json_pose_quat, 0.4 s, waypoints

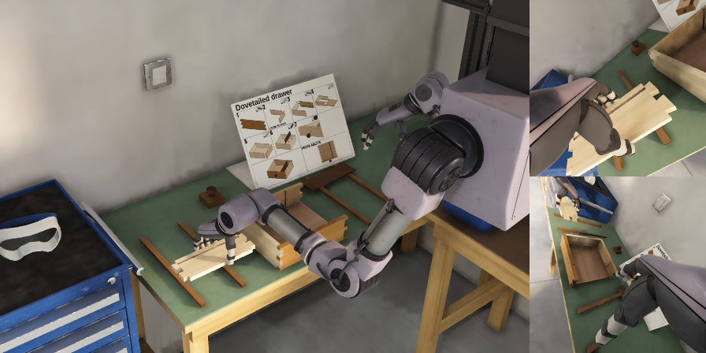R 470 -235 274, 0 0 -100, 82 57 0, 96, tips 15 -12 123, 26 104 125, 5 106 125, -16 106 122, -39 99 105. L 569 296 115, 0 0 -100, -99 11 0, 74, tips 14 -3 125, 25 -91 125, 5 -92 125, -15 -92 122, -36 -86 110. Base. Camera -543 1155 1281, 62 -56 -55, -67 -74 1
{"right": {"position": [0.470, -0.235, 0.274], "rotation": [0.001, 0.462, 0.887, 0.002], "gripper": 0.096, "thumb": [0.015, -0.012, 0.123], "index": [0.026, 0.104, 0.125], "middle": [0.005, 0.106, 0.125], "ring": [-0.016, 0.106, 0.122], "little": [-0.039, 0.099, 0.105]}, "left": {"position": [0.569, 0.296, 0.115], "rotation": [0.001, -0.669, 0.743, 0.000], "gripper": 0.074, "thumb": [0.014, -0.003, 0.125], "index": [0.025, -0.091, 0.125], "middle": [0.005, -0.092, 0.125], "ring": [-0.015, -0.092, 0.122], "little": [-0.036, -0.086, 0.110]}, "base": [0.000, 0.000, 0.000]}

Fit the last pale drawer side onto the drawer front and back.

{"right": {"thumb": [0.015, -0.013, 0.123], "index": [0.025, 0.106, 0.125], "middle": [0.005, 0.107, 0.125], "little": [-0.039, 0.102, 0.103]}, "left": {"position": [0.570, 0.296, 0.143], "rotation": [-0.002, -0.669, 0.744, 0.001], "gripper": 0.059, "thumb": [0.018, -0.048, 0.117], "index": [0.023, -0.067, 0.124], "middle": [0.005, -0.076, 0.123], "ring": [-0.015, -0.085, 0.122]}}
